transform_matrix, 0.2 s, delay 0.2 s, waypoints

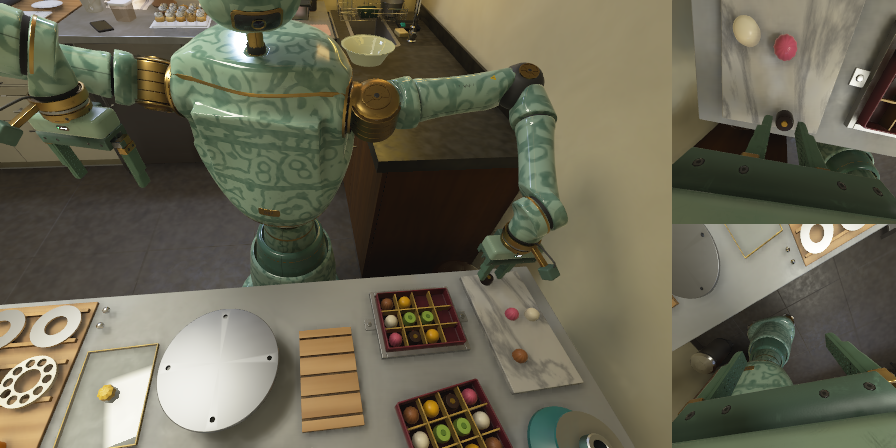R 343 -200 284, 0 1 -100, 0 -100 -1, 110. L 254 568 44, 0 -1 -100, 26 -96 0, 33. Base. Camera 707 243 659, -66 -7 -75, -16 99 4
right matrix: 1.000 0.002 -0.002 0.343 0.002 -1.000 0.006 -0.200 -0.002 -0.006 -1.000 0.284; gripper: 0.110
left matrix: 0.965 0.264 -0.005 0.254 0.264 -0.965 -0.005 0.568 -0.006 0.004 -1.000 0.044; gripper: 0.033
base: 0.000 0.000 0.000

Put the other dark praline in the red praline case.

right matrix: 1.000 0.000 -0.001 0.344 0.000 -1.000 0.000 -0.200 -0.001 0.000 -1.000 0.284
left matrix: 0.965 0.262 -0.003 0.253 0.262 -0.965 -0.004 0.567 -0.003 0.003 -1.000 0.037
